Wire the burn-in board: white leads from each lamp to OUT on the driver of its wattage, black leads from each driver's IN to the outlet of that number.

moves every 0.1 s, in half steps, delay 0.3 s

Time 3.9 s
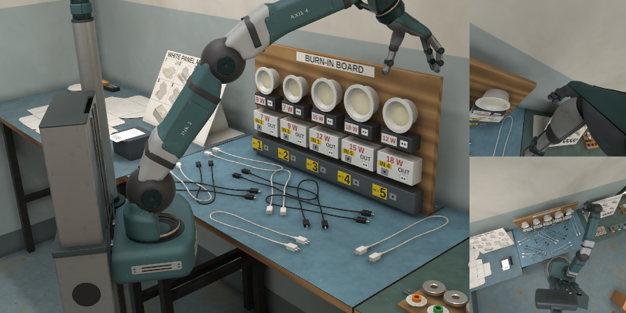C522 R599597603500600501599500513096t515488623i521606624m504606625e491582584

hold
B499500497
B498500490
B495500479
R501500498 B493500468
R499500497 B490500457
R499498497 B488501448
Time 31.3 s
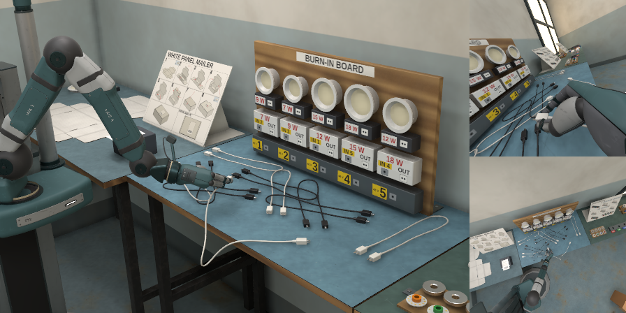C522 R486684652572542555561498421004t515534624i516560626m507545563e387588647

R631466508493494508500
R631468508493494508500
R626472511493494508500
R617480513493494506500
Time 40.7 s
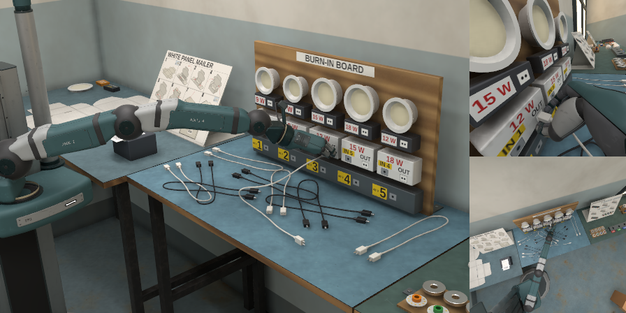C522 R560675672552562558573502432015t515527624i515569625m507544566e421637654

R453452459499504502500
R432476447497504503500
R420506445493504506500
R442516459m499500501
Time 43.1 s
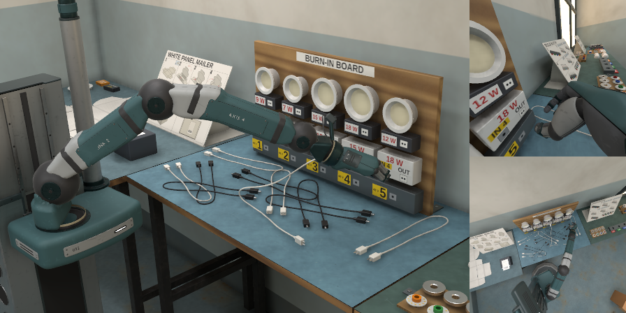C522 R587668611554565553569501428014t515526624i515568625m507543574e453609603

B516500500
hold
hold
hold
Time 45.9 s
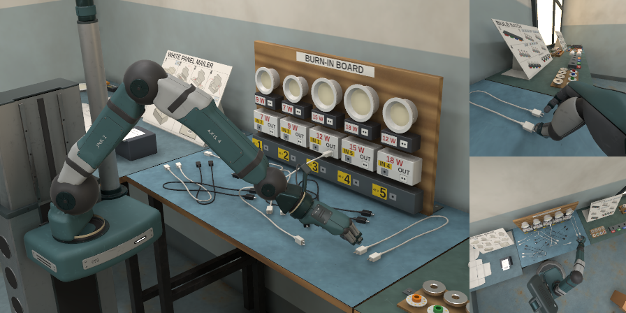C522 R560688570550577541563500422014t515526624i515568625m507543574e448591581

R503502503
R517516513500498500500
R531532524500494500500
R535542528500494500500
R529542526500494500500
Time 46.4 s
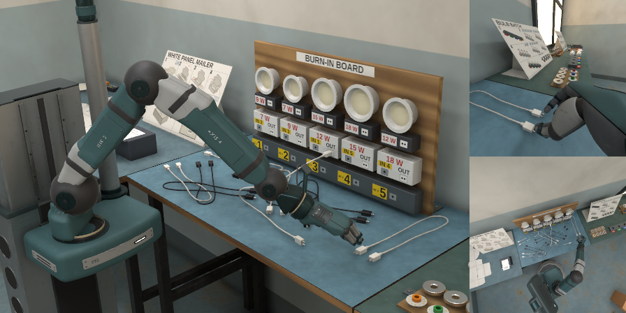C522 R560688570550577541563500423014t515526624i515568625m507543574e448592581

R519536518
R511532510
R505520504
hold
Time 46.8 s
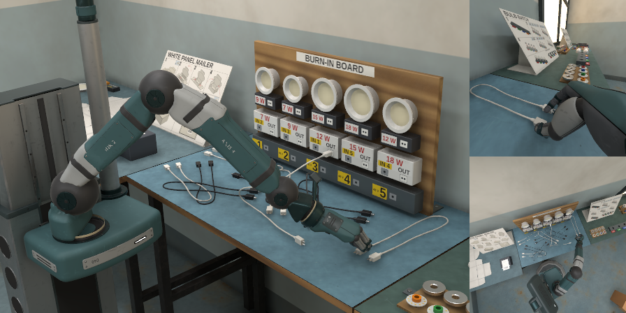C522 R566695575548577542566500425014t515526624i515568625m507543574e455598582

hold
hold
Rt499499500
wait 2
Rt499505500i500496500
hold
Ri500496500
Rt499505500i500496500
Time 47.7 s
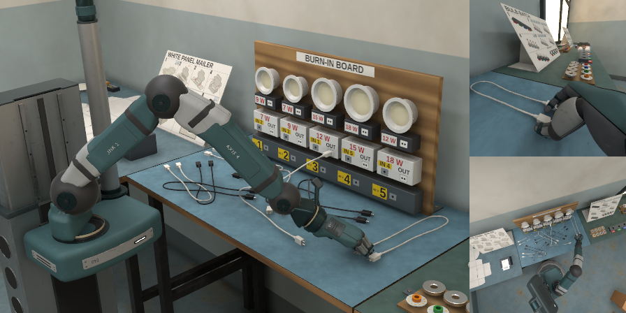C522 R568699576548577543567500425014t516526624i515568625m507543574e458600582

Rt499505500i500496500
Rt499505500i500495500
Rt499506499i501495500
Rt499503499i500498499
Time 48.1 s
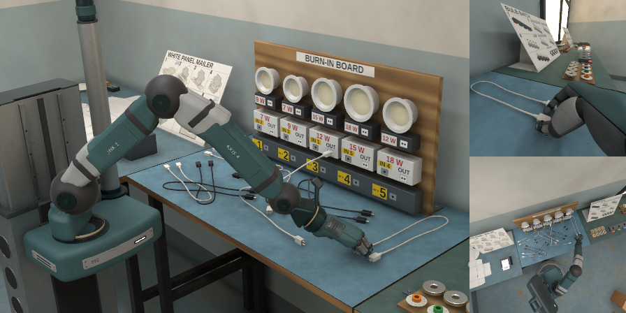C522 R568699576548577543567500425008t516530625i515564625m507543574e458600582

Rt499507498i501494498m500500498
Rt500511496i502490496m500500497
R495494496t500513496i502488496m500500497
R486476491500502500500m500500497
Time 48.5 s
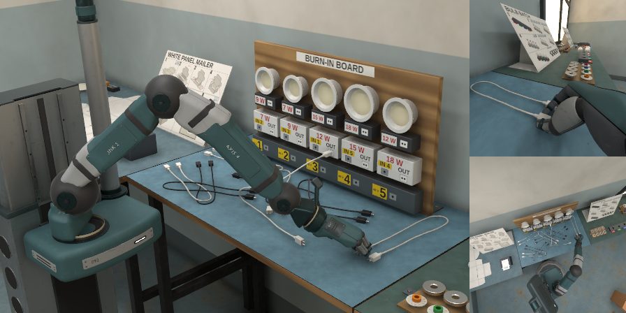C522 R568699576548577543567500425004t516533625i516561626m507543574e458600582

R481460487t500510497i501491497m500500497
R480454484500502500500t500506498i500494498m500500497
R485468488500502500500t500505499i500495499m500500497
R492484493i501495499m500500497
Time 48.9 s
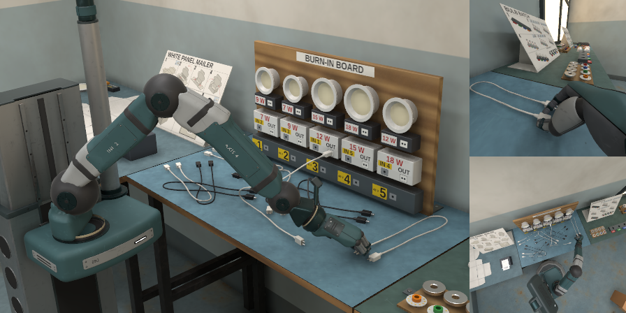C522 R567698576548577543566500425002t516534624i516560625m507544571e457599582

Rm500500497
hold
hold
R460498515491490507500
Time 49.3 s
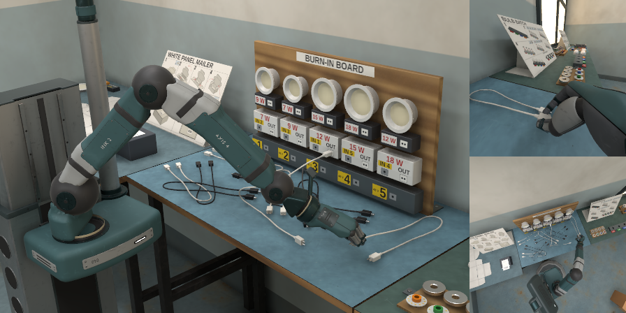C522 R564691573549577542565500424003t516534625i515561625m507544568e452595582

R423498529484482515500
R401496538481478516500
R401500538480476518500t501507498
R400502540480474518500i500493498
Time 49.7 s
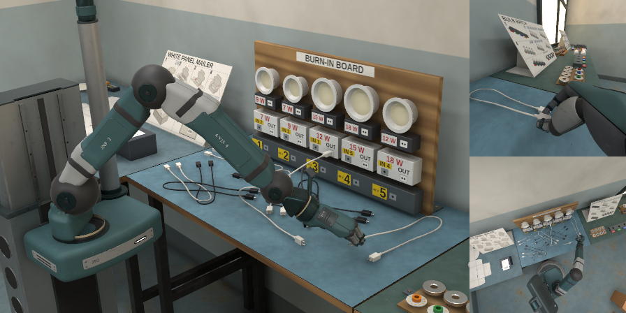C522 R561691574546578541567500426003t516534625i516561626m507544566e450593582

R402502540480472518500t501509497i501492497m500501499
R411510533483476517500t501509497i501491497m500501498
R426518522486480514500t501510497i501490497
R453530506492488510500i502490497m500500498
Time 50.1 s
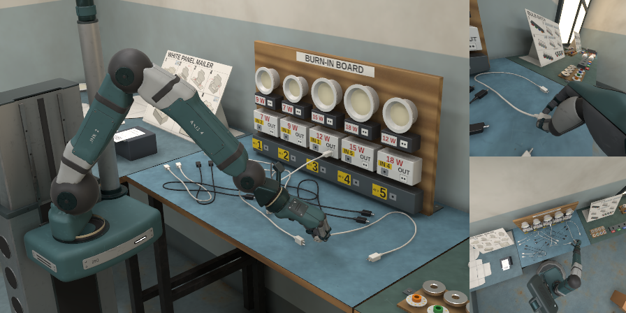C522 R543691580533587536577498436003t516534625i516561626m507544566e438584585

R479534492493494506500t501509497
R497528486486486508500t500506498i501494498
R501514485474470512500t499504499i500495499m500500501
R502506488467460513500m500500503
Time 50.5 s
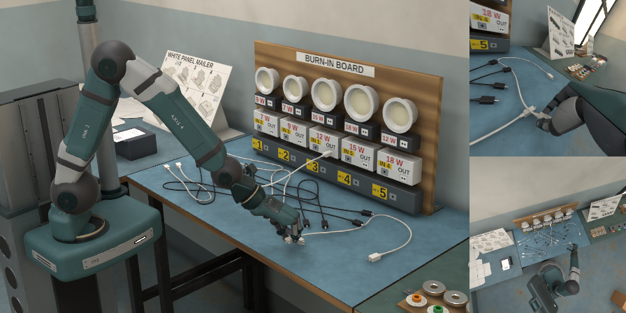C522 R524695584518594530586499449003t517535624i515561625m507545564e431581587

R502504490468458512500t500505499
R499502491469458510500
R497502490467458507500
R499502491468456505500t499507498i501494498
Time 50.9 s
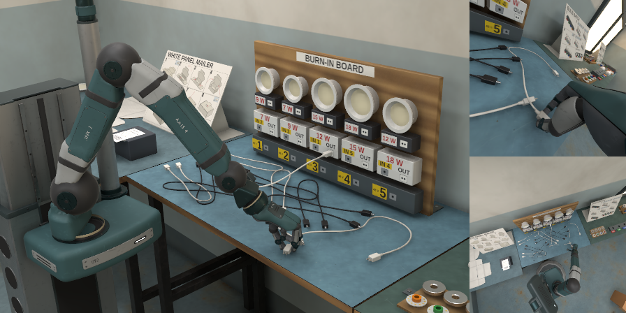C522 R524699581507598517594499465004t517534624i515561625m507545564e434582586

R498502493469460503500i501492498m500500499
R498502495480474501500t498508497i501491497
Rt498509498i502490497m500500498
Rt499510497i502489496
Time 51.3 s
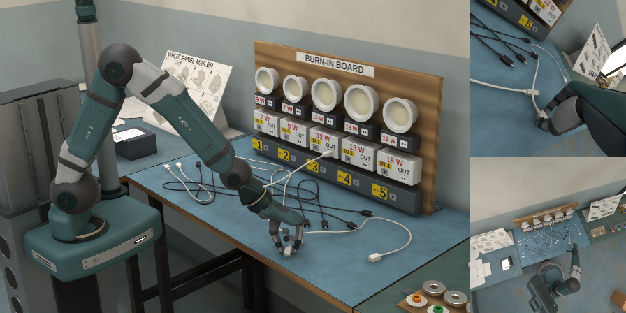C522 R523699579501600495600499495003t518534625i515561626m507545566e434582586

hold
Rm500500499
R500502500500500500500t499507498i501491498
Rt499503499i500497499
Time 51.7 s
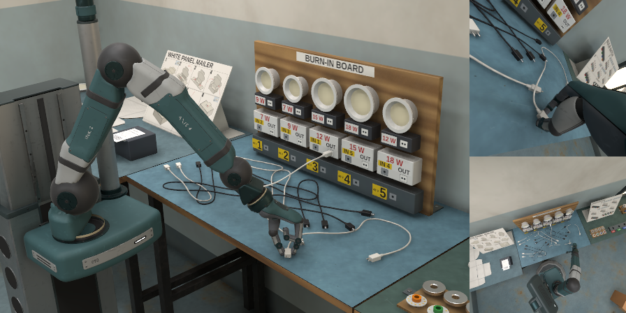C522 R523699578501599486600500507003t517535624i516561625m507545564e434582586

Rt500499500i500501500m500500501
Rt500497500i500503500
Rt500495500i500504500
Rt499491500i500506500m500499504
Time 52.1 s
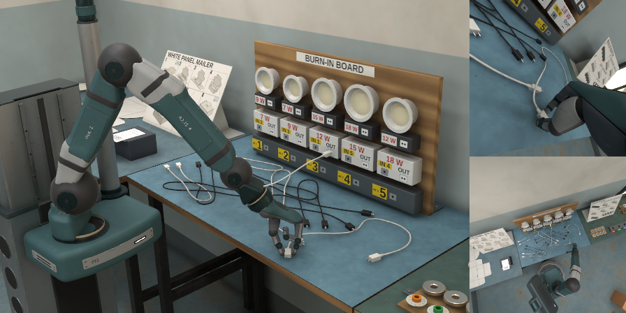C522 R523699578501599486600500507003t517535624i515561626m507545563e434582586

Rt498490500i500507500m499500504
Rt498491500i500506500m499500503
Rt498494500i500505500m500498504
Rt498498500i499501500m500499507
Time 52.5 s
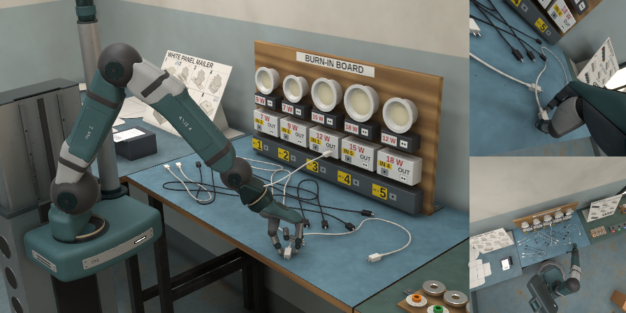C522 R523699578501599486600500507007t517532624i515564625m507545564e434582586

R500500500t500508499i500495499m500500505
R500488500t502519496i502484496m500501500
R500472500t503529491i504474491m500500497
R499456504t503525491i504477491m500500497
